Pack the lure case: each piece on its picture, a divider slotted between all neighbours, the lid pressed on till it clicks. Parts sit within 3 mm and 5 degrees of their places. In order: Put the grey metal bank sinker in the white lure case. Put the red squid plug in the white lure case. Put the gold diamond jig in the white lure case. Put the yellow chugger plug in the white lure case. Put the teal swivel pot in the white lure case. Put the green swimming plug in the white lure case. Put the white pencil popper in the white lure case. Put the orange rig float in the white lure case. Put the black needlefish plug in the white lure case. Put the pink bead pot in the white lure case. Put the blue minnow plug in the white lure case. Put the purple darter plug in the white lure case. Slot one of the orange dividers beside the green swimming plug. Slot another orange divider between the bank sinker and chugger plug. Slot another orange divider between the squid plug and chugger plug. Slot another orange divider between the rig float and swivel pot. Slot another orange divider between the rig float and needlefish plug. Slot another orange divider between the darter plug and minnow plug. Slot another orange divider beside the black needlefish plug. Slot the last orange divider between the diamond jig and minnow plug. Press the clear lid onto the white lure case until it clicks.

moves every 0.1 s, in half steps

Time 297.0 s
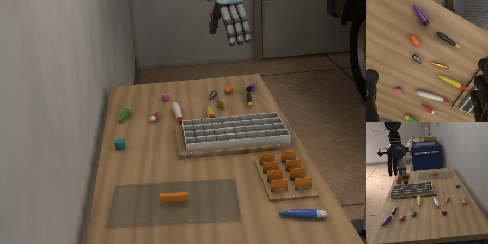C523 R533623735500600500544500410153t500408676i530590678m500590678r470590678e590454734

hold
R497500493501502498500
R494502482502502497500
R489504460505506491500
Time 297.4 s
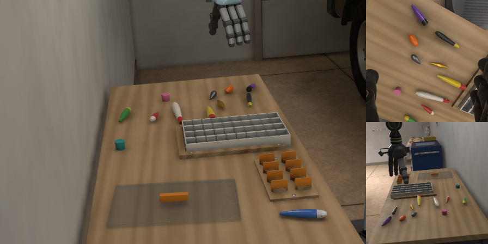C523 R532624733502600501543500410153t500408676i530590678m500590678r470590678e588454733

R483508436507510485500
R476512413508514479500e425516442
R472514401509518475500e419528441
R470516392510520473500e413534435
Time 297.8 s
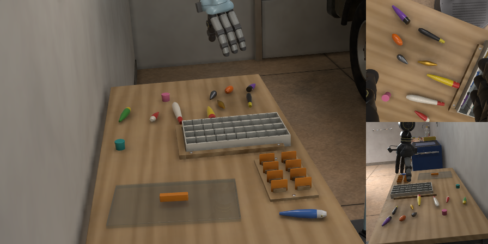C523 R528626715517598506532500405153t500408676i530590678m500590678r470590678e574456722

R467516386510520473500
R467516381509518470500
R467518381507520469500
R469518390505518473500
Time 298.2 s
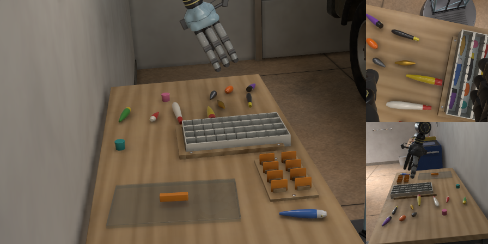C523 R521629691537592507518500402153t500408676i530590678m500590678r470590678e556466707

R473516403503516476500
R481510425503514480500
R488506450501510487500
R493504472500504493500
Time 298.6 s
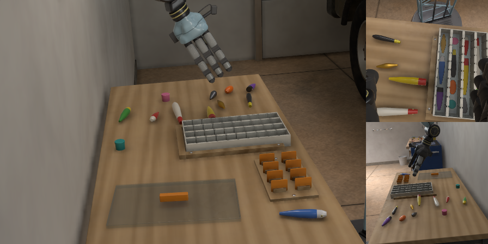C523 R518631677549587505510501401153t500408676i530590678m500590678r470590678e546476699

R497502489499502497500
hold
hold
hold
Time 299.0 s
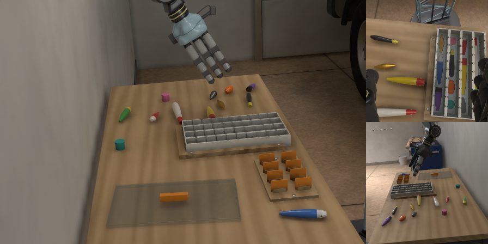C523 R517631676550587505509500400153t500408676i530590678m500590678r470590678e545478698

R507496493
R513492480
R524486461500502500500
R534480445500504500500
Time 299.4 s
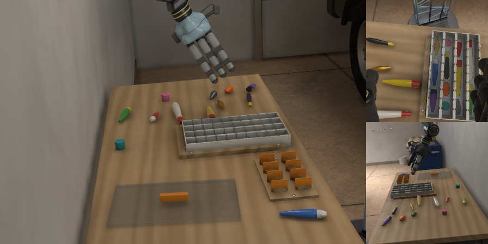C523 R521630670550587504508500400153t500408676i530590678m500590678r470590678e546475696

R538476439500504500500e510474483
R535476439498504499500e509476485
R528482454e507482485
R518490471e505488489
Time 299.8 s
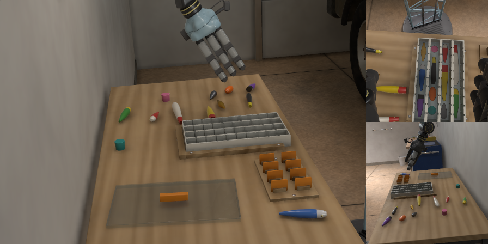C523 R528625659550587503506500400153t500408676i530590678m500590678r470590678e548470692

R508496486500502500500e502496497
hold
hold
R500500500
hold
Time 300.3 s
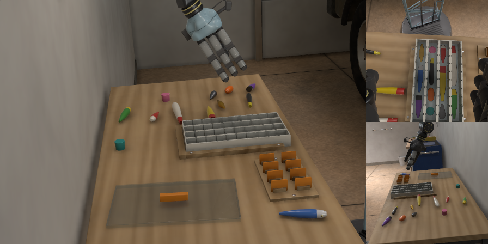C523 R528625658550587503505500400153t500408676i530590678m500590678r470590678e548469692

Ri500506497r500506497
Ri500517492r500517492
Ri500522488r500522488
Ri500522487r500522487
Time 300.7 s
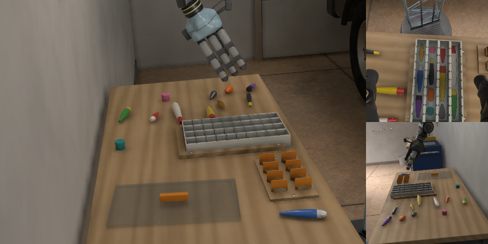C523 R528625658550587503505500400153t500408676i530608669m500590678r470608669e548469692

Ri500517488r500517488
Ri500513490r500513490
Ri500508493r500508493
hold
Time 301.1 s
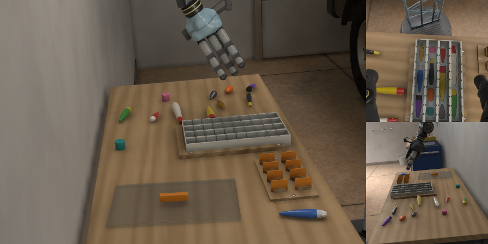C523 R528625658550587503505500400153t500407676i530624658m500590678r470624658e548469692

R501500503t500502500m500499500
R499506513499502502500t500505500m500495500
R497516531500504504500t500508500m500492500
R493532564500510512500t500510500m500490500
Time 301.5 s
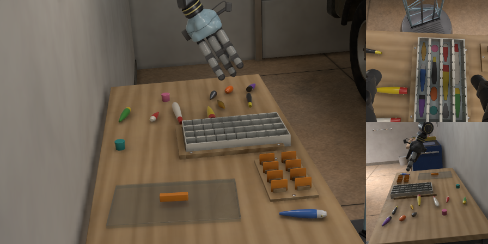C523 R527627663548588502504500400146t500414676i530625657m500583679r470625657e548470694

R490544593501514517500t500511500m500490500
R489554613501518522500t500509499m500490499
R489558620501520524500t500507499m500489499
R488560622504520524500t500506500m500490500
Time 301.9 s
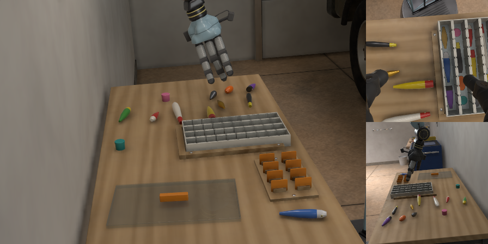C523 R525639686534594497490500401122t500425676i530625657m500570678r470625657e552472705

R488560622504520524500t500506500m500490500
R488560622506518525500t500507500m500489500
R487560624506518525500t500508500m500488500
R487560621509520524500t500508500m500488500
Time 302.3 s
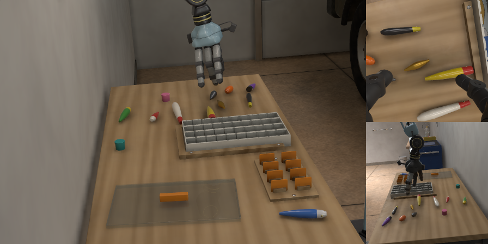C523 R522651711519598497477501403101t500432676i530625657m500557678r470625657e555477717

R488560619509520524500t500509500m500489500
R487556612510518522500t500509500m500489496
R490552604509516520500t500509500m500490492
R491538576507512516500t500509500m500495496
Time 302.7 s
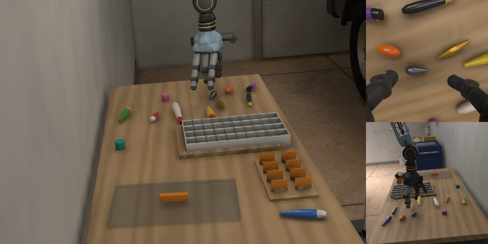C523 R519663734505600500464502407078t500441676i530625657m500542673r470625657e556485727

R494526548505508510500t500509500m500497496
R496510521503504507500t500509499m500499498
Rt500510494
R500500500t500505496m500499499
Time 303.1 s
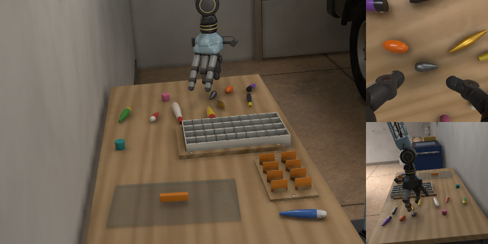C523 R519665738501600502461502408065t500453674i530625657m500541670r470625657e556487729

Rt500508500i500497503m500489497r500497503
R500502500t500501499i500500501m500501500r500500501
R500510500t500504498m500499500
R500522500t500508497i500498502m500492498r500498502
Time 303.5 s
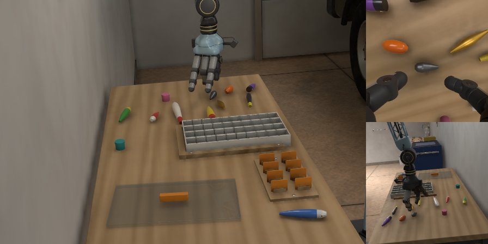C523 R519666738501600502461502408057t500457672i530624658m500538669r470624658e556488729

R500542500t500499497i500501499m500503500r500500499
R497554501t500498497m500505501
R497548501t500497497i500502498r500503497
R500534500r500503497
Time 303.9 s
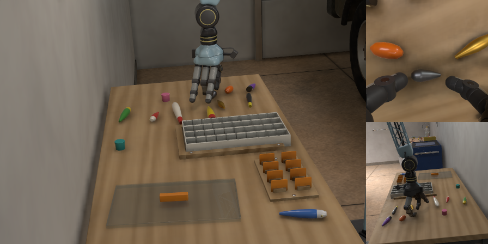C523 R518676738501600502461502408059t500458668i530623659m500540670r470621661e552496729

R500522500i500502498r500503497
R501520498r500503497
R500516500r500503497
R500510500i500502498r500503497
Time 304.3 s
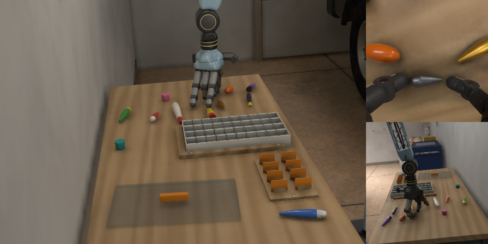C523 R518680738501600501462502408060t500457668i530623658m500541670r470619662e551500729

R500506500i500502498
Rr500506494
hold
Ri500503497
Rt500502497i500502498m500499497
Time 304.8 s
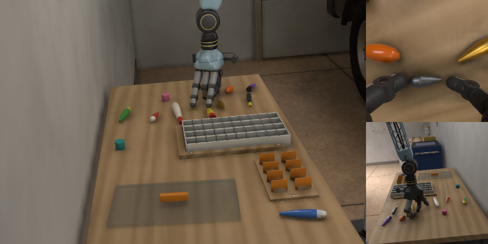C523 R518680738501600501462501408060t500457667i530623658m500541669r470619662e551500730

R500506500503500499500t500505492m500495492
R500508500504500498500t500508491i500501499m500492491
R502508501t500510493m500490494
R502510501t500506499m500495499
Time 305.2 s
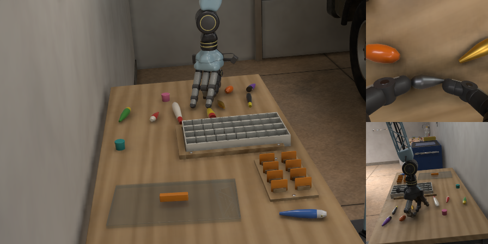C523 R518680738501600501462502408044t500466659i530626656m500533661r470619662e551501730

R502512501506500499500t500498504i500498502m500498498r500504496
R500512500t500496504i500494505m500497497r500501499
R501510498508500498500i500491507r500499500
Rt500499501i500491508m500498499r500499501
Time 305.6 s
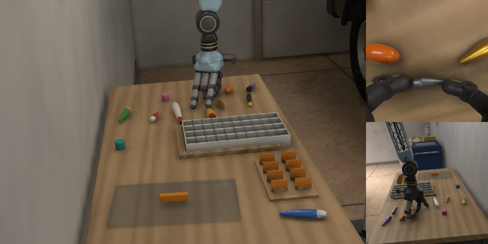C523 R518681738501600501462502408047t500462662i530628654m500532659r470615665e551502731

R501508498t500503498i500493507m500498500
Rt500503497r500501499
Rt500503497
Ri500491508m500497500r500499501
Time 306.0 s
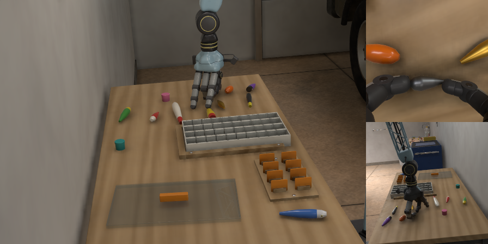C523 R518681738501600501462501408045t500464660i530628653m500532660r470616664e551502731

Rr500497502
R501504498
R501500498t500502499i500493507
R501494498r500496502
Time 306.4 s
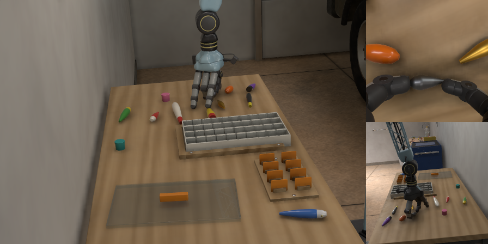C523 R518681738501600501462502408045t500464659i530627655m500532660r470614666e551501730

R501476498508498498500
R501456494506494499500t500502499i500492507r500495503
R500432474502484501500t500501499i500492506m500496498
R500420451497472501500i500493506m500497499
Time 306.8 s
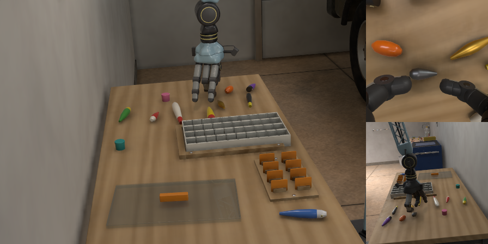C523 R518670735501600503469503405040t500465658i530618663m500529659r470609669e552493726

R498424423493456500500t500503499i500492506m500496500
R498442407491446499500t500505499i500508493m500499501r500516488
R499470436493462500500t500506500m500499501
R499490476t500503500i500510491m500498500r500511492
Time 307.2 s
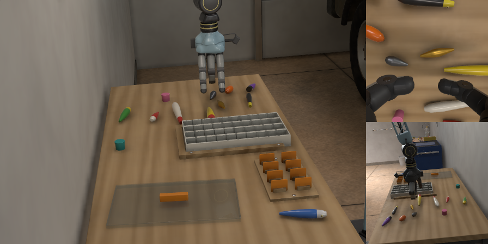C523 R518660720500600499498499400034t500470658i530619662m500526660r470622659e555482723

R500500500498498499500t500499500i500507493m500500501r500505496
Rt500502500m500499500
Rt500501499i500505496m500498499r500499501
R500498500t500501500i500508493m500502500r500500499
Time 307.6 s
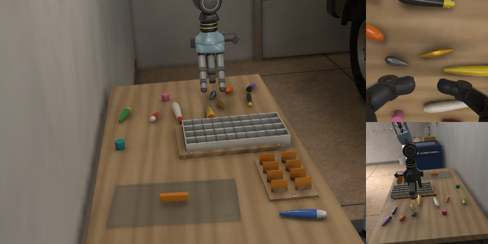C523 R518660721500600498498498400031t500471658i530620661m500525659r470624658e556482724

R500492512502508501500t500496500i500505496m500506500
R501482529502518501500t500492501i500503497m500510501r500501499
R503466553503532499500t500489506m500511506
R502452577506546499500t500490509m500511510
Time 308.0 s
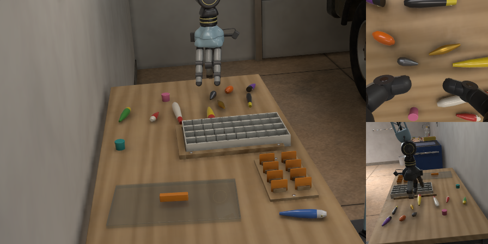C523 R518655728500600500481500402050t500463661i530624657m500536663r470625657e558479726

R502454574506544499500
R500466554503532499500
R499482528503518499500
R501494510
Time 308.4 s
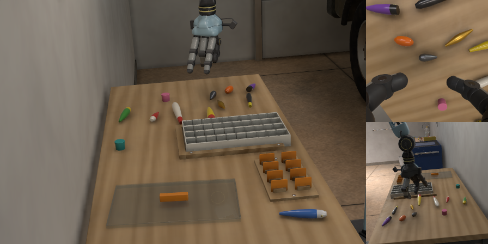C523 R518649738501600502462502408061t500458668i530625657m500541670r470624657e563474728

hold
R501500498
Rt500499500
Rt500499500
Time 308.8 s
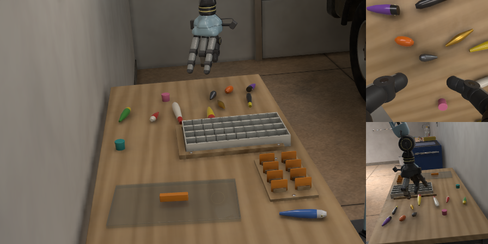C523 R518649738501600503462503408061t500457668i530625657m500541670r470624657e563474727

R500504500
R498516499
R500532500500498500500
R500550500
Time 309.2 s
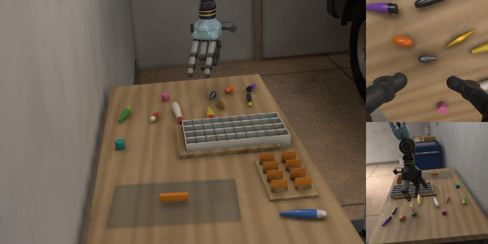C523 R518654738501600503463503407061t500457668i530625657m500541670r470624657e561477727

R500564500500496500500
R498570499
R499570497499496502500
R499568497499496502500
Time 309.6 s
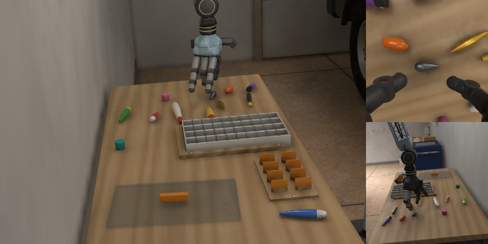C523 R518668738501600502465502406061t500457668i530625657m500541670r470624657e556488729

R503562499500496500500
R500548500
R500534500
R500522500
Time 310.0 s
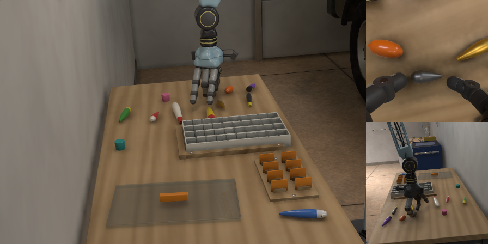C523 R518677738501600502466502406061t500457668i530625657m500541670r470624657e552498729

R501518498
R500514500
R500508500
R500504500
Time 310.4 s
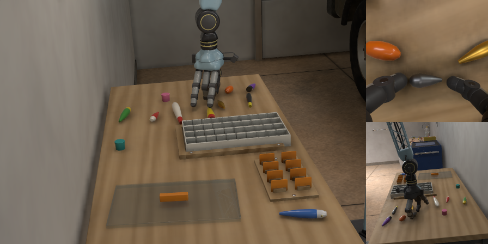C523 R518680738501600502466502406061t500457668i530625657m500541669r470624657e551500729

hold
hold
R500506500t500501499m500498499
R500508500503500499500t500505493m500495493
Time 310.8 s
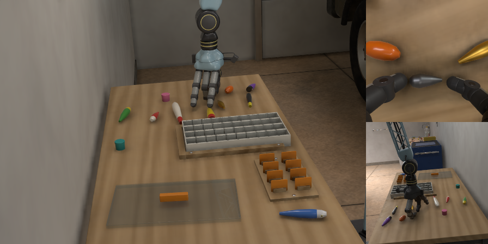C523 R518680738501600502466502406060t500457667i530625656m500540669r470624657e551500730

R500510500t500508490m500491491
R501510498t500510492m500490493
R502510501503502499500t500506498m500490497
R500510500506502499500t500496507i500496504m500501501r500499501
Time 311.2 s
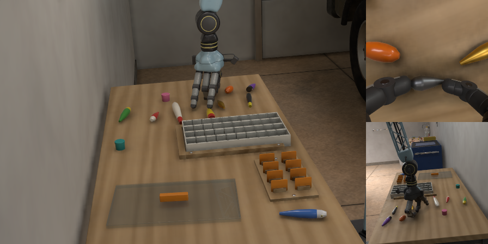C523 R518681738501600502466502406044t500465659i530628653m500532661r470624657e551502730

Ri500493506m500500501r500493505
R500508500506500499500t500496506r500493506
Rt500502497m500496497r500492506
Rr500493505
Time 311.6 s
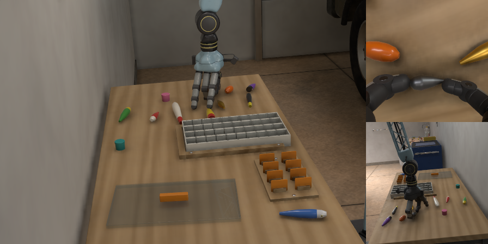C523 R518681738501600502466502406046t500462663i530628653m500532660r470616664e550501729

R501510498t500503495m500495497r500492506
Ri500492507m500496499r500493505
R501506498
R502504501i500492507
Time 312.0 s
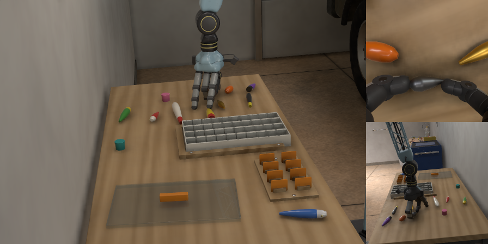C523 R518681738500600501466501406045t500463659i530627654m500531660r470613666e551502731

R502500501i500492507r500494504
R502492501
R501476498
R500456493506496499500i500493506m500496498
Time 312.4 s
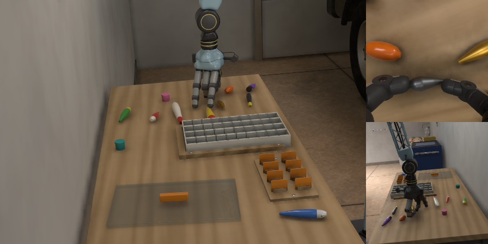C523 R518678738501600503466503406045t500463659i530620660m500531660r470609669e551500729

R500432474503484499500i500493505
R499416452497472501500i500493505
R499422425493456500500i500494505
R499438403490442501500
